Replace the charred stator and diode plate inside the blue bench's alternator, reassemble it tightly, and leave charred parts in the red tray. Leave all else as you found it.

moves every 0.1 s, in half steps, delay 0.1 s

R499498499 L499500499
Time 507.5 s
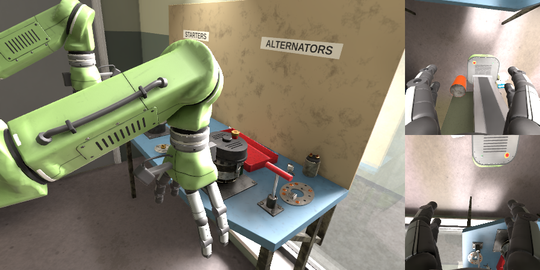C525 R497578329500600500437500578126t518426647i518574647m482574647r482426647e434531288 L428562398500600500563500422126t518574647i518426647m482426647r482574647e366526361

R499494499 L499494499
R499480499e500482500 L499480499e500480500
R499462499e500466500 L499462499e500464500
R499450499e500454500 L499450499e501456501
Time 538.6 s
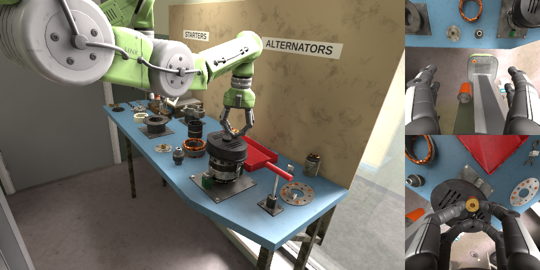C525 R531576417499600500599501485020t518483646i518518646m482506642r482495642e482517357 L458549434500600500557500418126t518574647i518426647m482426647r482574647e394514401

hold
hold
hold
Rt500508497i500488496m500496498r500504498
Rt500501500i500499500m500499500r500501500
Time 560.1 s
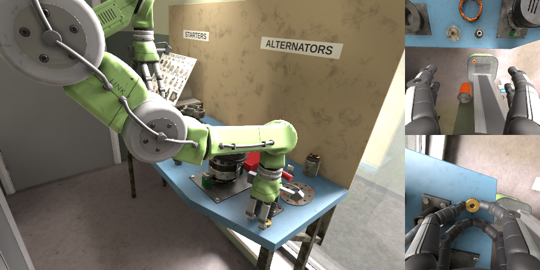C525 R546620371500600499441500420020t518483646i518518646m482506642r482494643e481537336 L458549434500600500557500418126t518574647i518426647m482426647r482574647e394514402

Rt499500500i500499500m500501500r500499500
Rt500499500i500501500
Rt500498500i500501500m500502500r500498500
Rt500497500i500502500m500502500r500498500
Rt500496500i500503500m500503500r500497500
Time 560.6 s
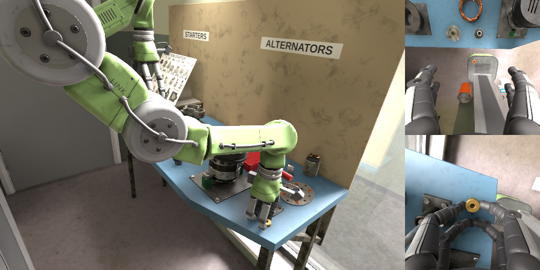C525 R547620371501600499441500420022t518482646i518520646m482508643r482493643e481537337 L458549434500600500557500418126t518574647i518426647m482426647r482574647e394514402

Rt500492501i500507501m500511502r500489502
Rt501491501i500509501m500512503r500487503
Rt501491501i500509501m500512503r500488503
Rt501493501i500509501r500492502
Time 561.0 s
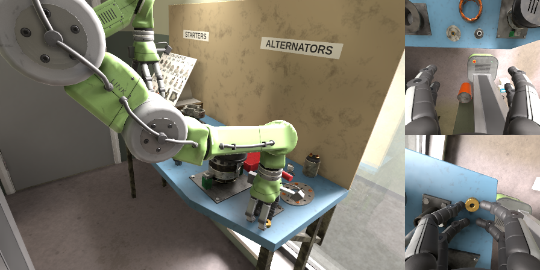C525 R547620371501600499441500420029t518477646i518522646m482516644r482485644e481537337 L458549434500600500557500418126t518574647i518426647m482426647r482574647e394514402

R496496499m500505501r500495501
R496484499t500499501i500502501
R498460499t500504499i500494499m500496499r500503499
R498436499t500511497i500484496m500487496r500513496
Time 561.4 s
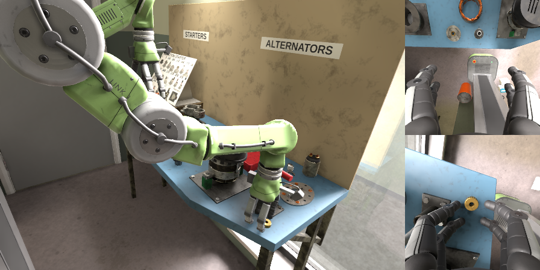C525 R546619371500600499441500419043t519471647i518530647m482523646r482477646e480537336 L458549434500600500557500418126t518574647i518426647m482426647r482574647e394514402

R498414499t500502500i500499500m500501501r500499501
R497400500t500501500i500499500m500501500r500499500
R497394503500502503500t500497501i500505502m500508502r500492502
R495394512500508503500m500505501
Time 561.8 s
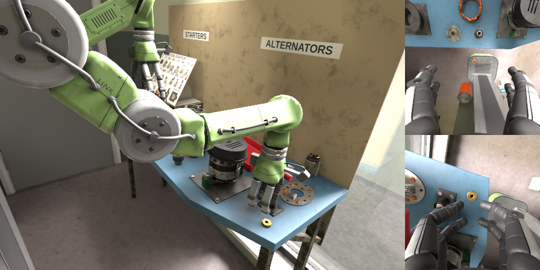C525 R546603371501600500441500419031t519477646i518523646m482520646r482480646e478535335 L458549434500600500557500418126t518574647i518426647m482426647r482574647e394514401

R492406535499524502500i500501501
R484428565500548500500
R478446588500564500500
R474454596499568502500
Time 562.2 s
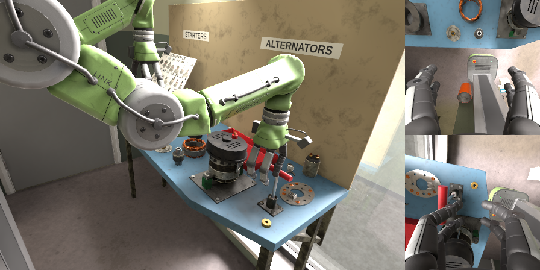C525 R545584378500600500427500431033t519476646i518525647m482524646r482476646e479531338 L458549434500600500557500418126t518574647i518426647m482426647r482574647e394514402

R474456599500570503500
R475460602502572501500
R475468602501574498500
R472474602501576498500
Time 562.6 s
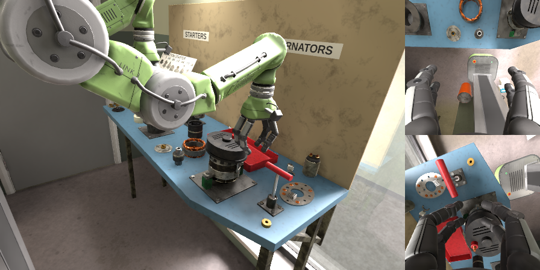C525 R540575399500600500403500475033t519476646i518524647m482524646r482476646e483527349 L458549434500600500557500418126t518574647i518426647m482426647r482574647e394514401

R474484599503574500500
R475496594502570501500
R481510573502556501500
R488520545503534500500
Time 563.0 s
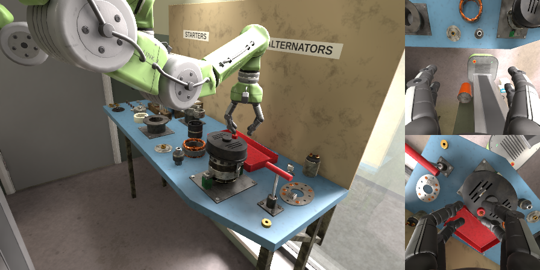C525 R535572419500600499404500527033t519476646i518524647m482524646r482476646e486523362 L458549434500600500557500418126t518574647i518426647m482426647r482574647e394514401

R494520516503516500500
R499510502
hold
hold
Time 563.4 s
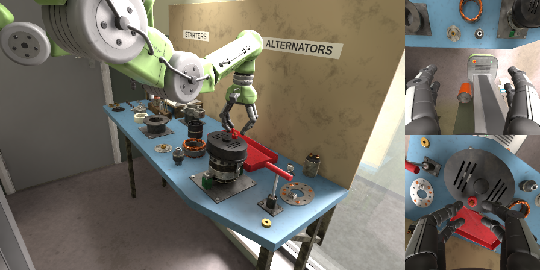C525 R533576426500600500410500543033t519476646i518524647m482524646r482476646e486522365 L458549434500600500557500418126t518574647i518426647m482426647r482574647e394514401

hold
hold
hold
hold
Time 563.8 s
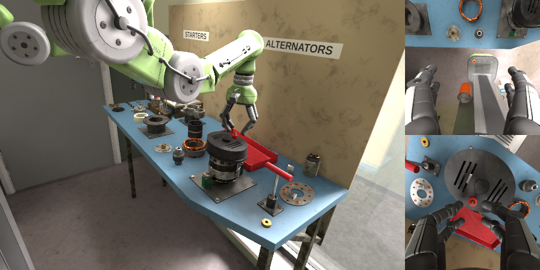C525 R533576426500600500409500542033t519476646i518524647m482524646r482476646e486522365 L458549434500600500557500418126t518574647i518426647m482426647r482574647e394514401

R497498497
hold
hold
hold
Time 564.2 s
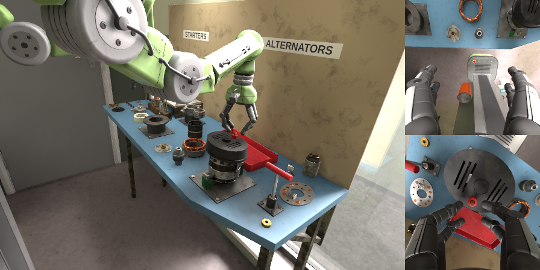C525 R533576426500600500409500542033t519476646i518524647m482524646r482476646e486522365 L458549434500600500557500418126t518574647i518426647m482426647r482574647e394514401

R498506499i500499500
R498514499t500503500i500493499m500494499r500506499
R497518497t500501500i500498500m500498500r500501500
R497514497t500502500i500495499m500495499r500504499
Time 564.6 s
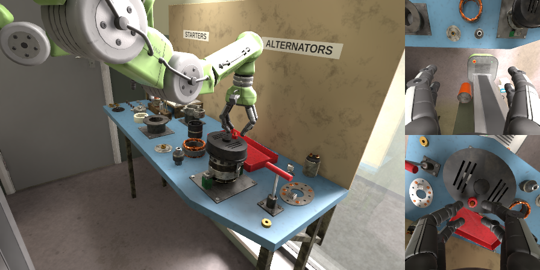C525 R533577426500600500409500542031t519476646i518523647m482524646r482477646e486523365 L458549434500600500557500418126t518574647i518426647m482426647r482574647e394514401

R498508499t500508498i500488496m500488497r500511497
Rt500501500i500498500m500498500r500501500
Rt500499501i500504501m500503501r500497501
Ri500508502
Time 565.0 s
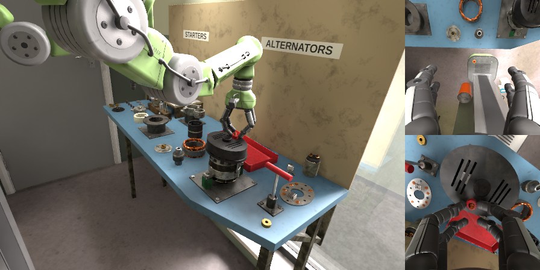C525 R533579426500600500409500542017t519482645i518515645m482515645r482485644e486523365 L458549434500600500557500418126t518574647i518426647m482426647r482574647e394514401

Rt500501501i500500501m500499501r500500501
Rt500508500i500493500m500492500r500508500
Rt500504500i500497500m500498500r500503500
Rt500506498i500492498m500493498r500507498
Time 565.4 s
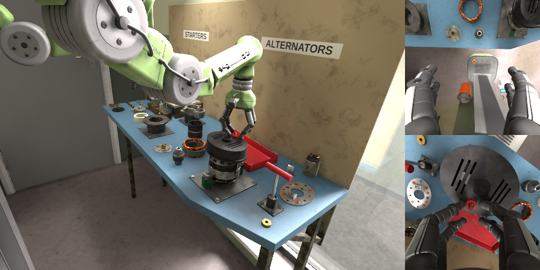C525 R533579426500600500409500542022t519481647i518519647m482518647r482481646e486523365 L458549434500600500557500418126t518574647i518426647m482426647r482574647e394514401

Rt500509496i500486495m500487495r500512495
Rt500512495i500483493m500484493r500515494
Rm500488495
R500490497i500485494
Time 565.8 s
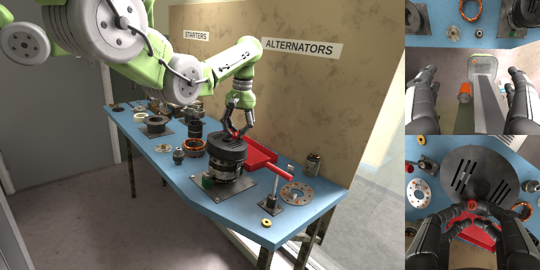C525 R533579426500600500409500542014t519485646i518514646m482506643r482493643e486523365 L458549434500600500557500418126t518574647i518426647m482426647r482574647e394514401

R500482497r500506498
R498478499
R498478499
R497478497
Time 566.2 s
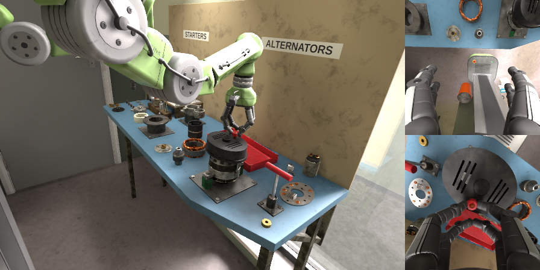C525 R533577426500600500409500542014t519485646i518514646m482506642r482494643e486523365 L458549434500600500557500418126t518574647i518426647m482426647r482574647e394514401

R498480496
R500486497
hold
hold
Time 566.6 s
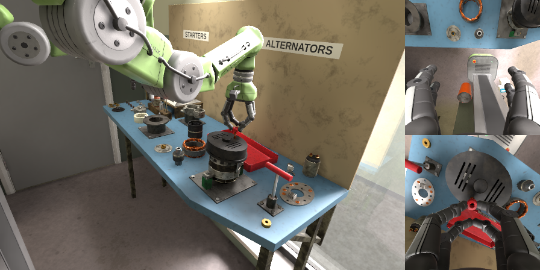C525 R533573426500600500409500542014t519485646i518514646m482506642r482494643e486522365 L458549434500600500557500418126t518574647i518426647m482426647r482574647e394514401

hold
R500490484500492500500
R501484467500480500500
R506488434500464500500
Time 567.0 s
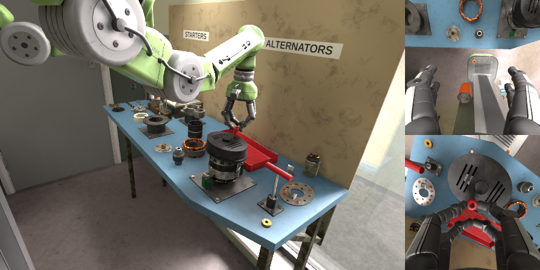C525 R533572424500600500408500539014t519485646i518514646m482506643r482494643e486522365 L458549435500600500557500418126t518574647i518426647m482426647r482574647e394514401

R509498408500448500500
R511512391501438498500
R511522384501434498500
R510540388500436500500
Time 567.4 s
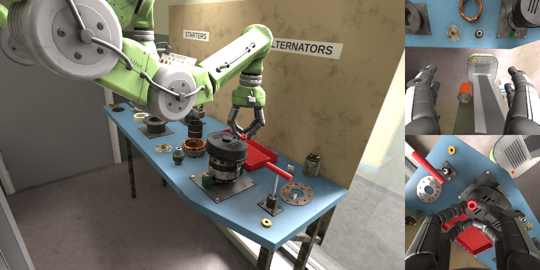C525 R535573405500600501400500502014t519485646i518514646m482506643r482494643e483527353 L458549434500600500557500418126t518574647i518426647m482426647r482574647e394514401

R511556400498440499500
R510576417498450499500
R508592431498458499500
R505602444498466499500
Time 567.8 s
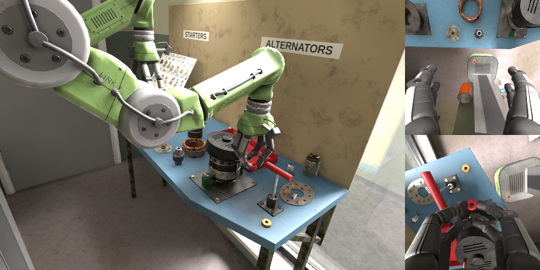C525 R538586386500600502407501463014t519485646i518514646m482506643r482494643e477533340 L458549434500600500557500418126t518574647i518426647m482426647r482574647e394514401

R503606453500474500500
R502604460501478498500
R501600467501482498500
R501578480500488497500
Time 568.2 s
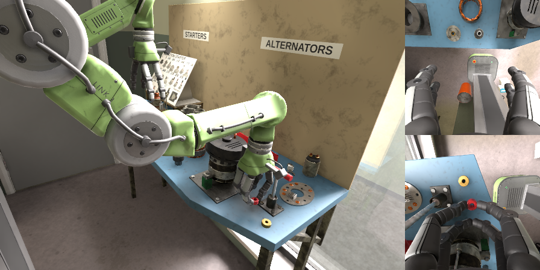C525 R539608376499600502416500446014t519485646i518514646m482506643r482494643e474538335 L458549434500600500557500418126t518574647i518426647m482426647r482574647e394514401

R501556490
R500536497
R498524499
R497512500501500498500
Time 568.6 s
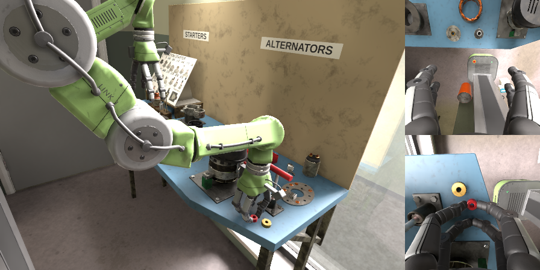C525 R539619374500600501418501443014t519485646i518514646m482506643r482494643e475539335 L458549434500600500557500418126t518574647i518426647m482426647r482574647e394514401

hold
hold
Rt500508497i500489496m500495498r500505498
Rt500503499i500496499m500498499r500502499
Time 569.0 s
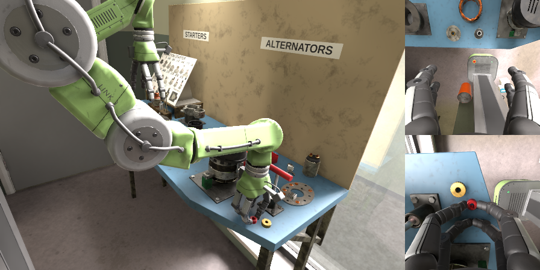C525 R539620374500600502418501443013t519485646i518514646m482506643r482494643e474539335 L458549434500600500557500418126t518574647i518426647m482426647r482574647e394514401

Rt500499500i500501500m500501500r500499500
Rt500499500m500501500
Rt500499500i500502500m500502500r500498500
Rt500498500i500503500m500502500r500497500
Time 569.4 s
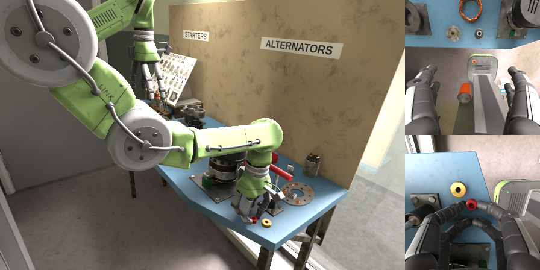C525 R539620375500600502418501443017t519483646i518515646m482508643r482492643e474539335 L458549434500600500557500418126t518574647i518426647m482426647r482574647e394514402

Rt500495500i500506500m500507501r500493501
Rt500494500i500507501m500510502r500490502
Rt500494500i500507501m500510503r500490503
Ri500506501m500508502r500492502
R498496499t500501501i500506502m500505502r500495502 L501500498500498500500
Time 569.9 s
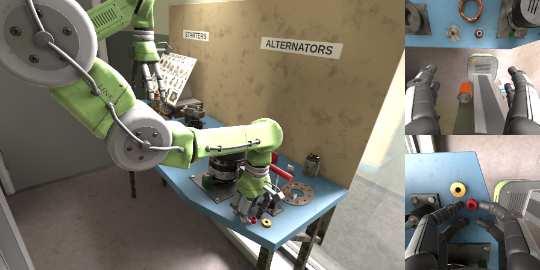C525 R539620375500600502418501443027t519477646i518520646m482516645r482484645e474539335 L458549434500600500557500418126t518574647i518426647m482426647r482574647e394514401

R498484499m500503501 L512504495500490500500
R500468497t500502500m500502501 L529510490500480500500
R506446487i500498500 L554520483500462500500
R512426473i500497499 L576528478500446500500
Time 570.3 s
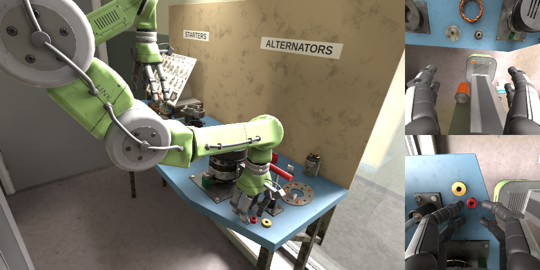C525 R539617374500600502418501443032t519478647i518525647m482521646r482479646e474539334 L461550433500600500563500422126t518574647i518426647m482426647r482574647e396515403

R518412460499500502500 L593534474501436498500
R521404453e504494495 L598534470501432498500e577526518
R525400448497500500500i500499500 L601536470500430497500e578518513
R525402448 L601536470500430497500e579514509
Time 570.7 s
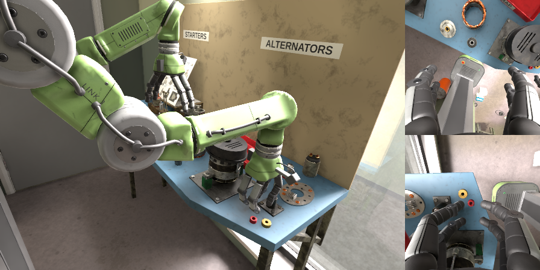C525 R542600367500600502418501443029t519478646i518523647m482521647r482479647e473538332 L479557428499600500590501456126t518574647i518426647m482426647r482574647e411521407

R523404448e514484499 L601536470501428496500e581512506
R520412454 L601536470501428496500
R514432465497500503500 L600536472500428497500
R511452478 L600536472500430497500
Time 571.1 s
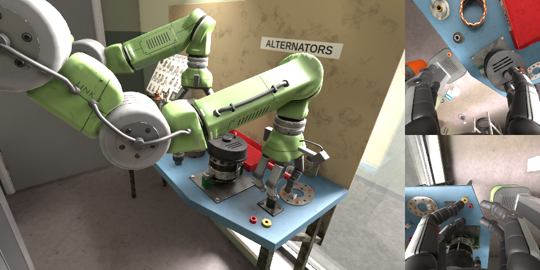C525 R547581357501600501418502443029t519478646i518522647m482521647r482479647e476535330 L501565422499600500600501505126t518574647i518426647m482426647r482574647e428523409

R505478488 L592542475500436497500
L579546478501444496500
L551542486501460496500
L526532491500478497500
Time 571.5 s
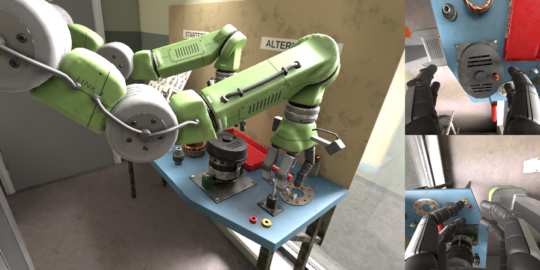C525 R549575354500600500418500443029t519478646i518522647m482521647r482479647e478532330 L520574417498600500587501549126t518574647i518426647m482426647r482574647e445523408

L507518498
hold
L496500502500500497500
hold
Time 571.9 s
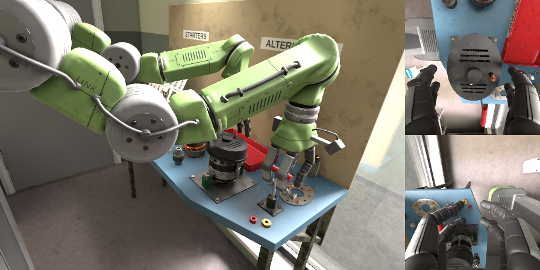C525 R549575354500600500418500443029t519478646i518522647m482521647r482479647e478532330 L524578416499600500582501557126t518574647i518426647m482426647r482574647e448524408

hold
hold
hold
R496496502 L494498500
hold
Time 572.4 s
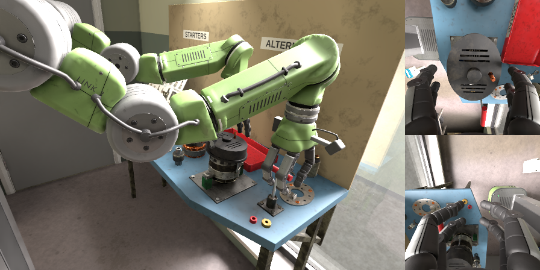C525 R549575354500600500418500443029t519478646i518522647m482521647r482479647e478532330 L524578416500600500582500557126t518574647i518426647m482426647r482574647e447524408

R496498502 L496498502
hold
hold
L499508502
L499518504
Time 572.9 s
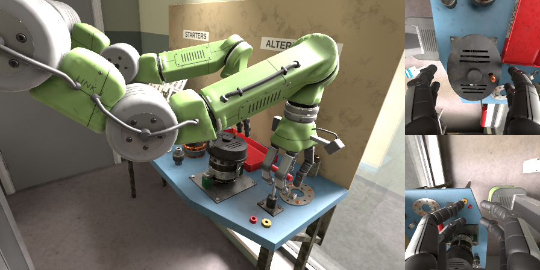C525 R549575354500600500418500443029t519478646i518522647m482521647r482479647e478532330 L524578416500600500582500557126t518574647i518426647m482426647r482574647e447524408

L499524504
L497524503
L497522500
L499518502
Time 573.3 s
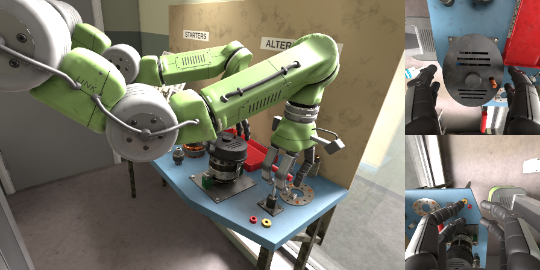C525 R549575354500600500418500443029t519478646i518522647m482521647r482479647e478532330 L524583417500600500582500557126t518574647i518426647m482426647r482574647e447525408

L497510500
hold
hold
hold
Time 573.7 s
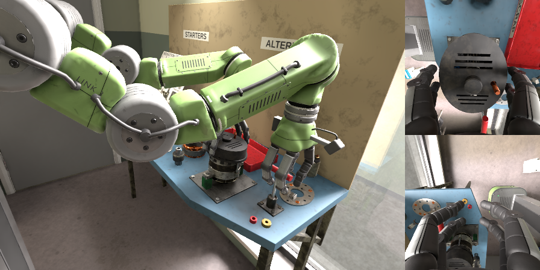C525 R549575354500600500418500443029t519478646i518522647m482521647r482479647e478532330 L524586417500600500582500557126t518574647i518426647m482426647r482574647e447525408

Lt500494500i500506500m500506500r500494500
Lt500489500i500511500m500511500r500489500
Lt500488500i500512500m500512500r500488500
Lt500491500i500511500m500511500r500489500
Lt500493500i500511500m500511500r500489500
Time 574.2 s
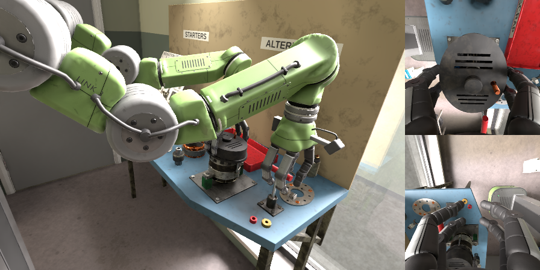C525 R549575354500600500418500443029t519478646i518522647m482521647r482479647e478532330 L524586417500600500582500557109t518563647i518437647m482437647r482563647e447525408

Lt500500501i500506501m500505501r500494501
Lt500491503i500520502m500519502r500480502
Lt500481503i500534501m500533501r500465501
L497496500t500477503i500538500m500537500r500461500
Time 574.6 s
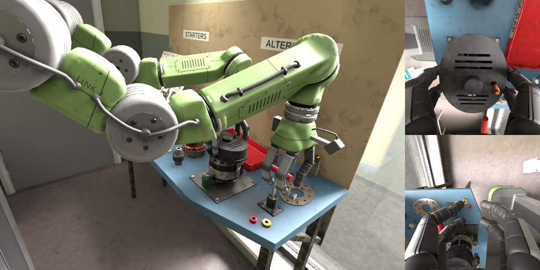C525 R549575354500600500418500443029t519478646i518522647m482521647r482479647e478532330 L524586417500600500582500557106t518562648i518440647m482440647r482561647e447525408

L497488500t500477502i500537500r500461500
L497480500
L499476502
L497476500t500478502
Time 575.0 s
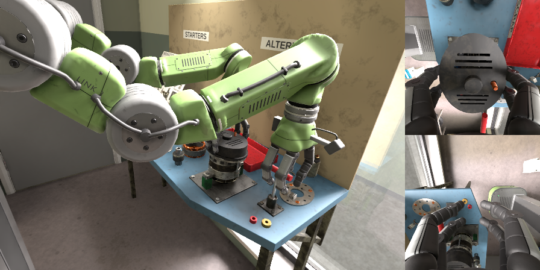C525 R549575354500600500418500443029t519478646i518522647m482521647r482479647e478532330 L524583417500600500582500557105t519561648i518440647m482441647r482560647e447525408

L497472500
L497464500
L497452500
L497448500
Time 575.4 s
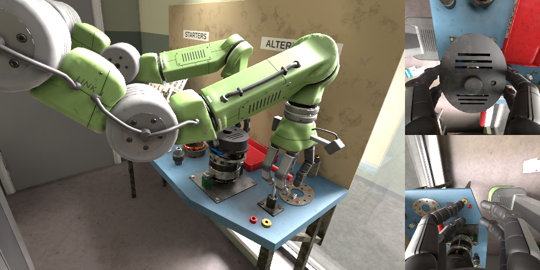C525 R549575354500600500418500443029t519478646i518522647m482521647r482479647e478532330 L524577417500600500582500557105t519561648i518440647m482441647r482560647e447524408

L497456500
L497472500
L496486502
hold
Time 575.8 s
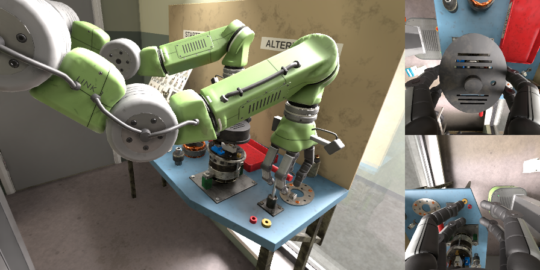C525 R549575354500600500418500443029t519478646i518522647m482521647r482479647e478532330 L524569417500600500582500557105t519561648i518440647m482441647r482560647e448521408

hold
hold
L488490508
L474482522
L448486543
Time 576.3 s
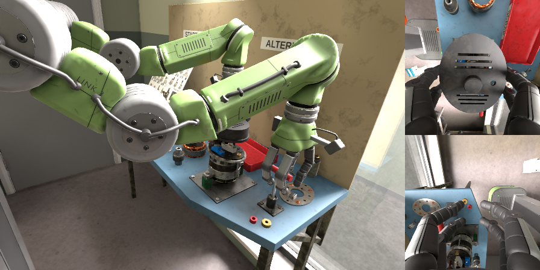C525 R549575354500600500418500443029t519478646i518522647m482521647r482479647e478532330 L523568418500600500582500557105t519561648i518440647m482441647r482560647e448521409

L427496562
L415512573
L413524576
L414540574
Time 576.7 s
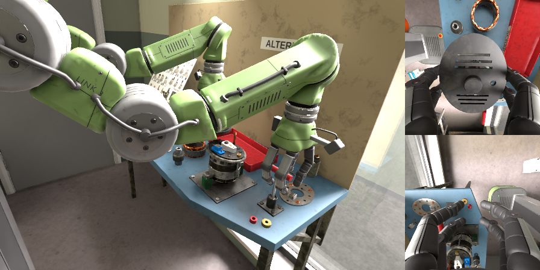C525 R549575354500600500418500443029t519478646i518522647m482521647r482479647e478532330 L509569431501600500582500557105t519561648i518440647m482441647r482560647e437525412

L417548571502500501500
L418552570
L418552570
L417552571
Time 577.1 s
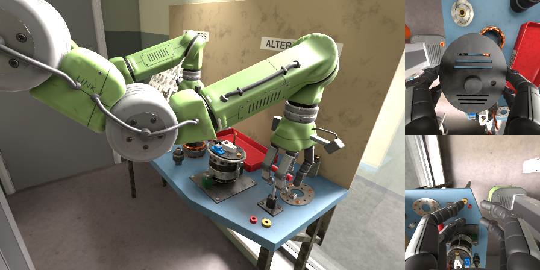C525 R549575354500600500418500443029t519478646i518522647m482521647r482479647e478532330 L492579446500600500582500557105t519561648i518440647m482441647r482560647e424531414

L418550570
L418552570
L420554571
L422558568
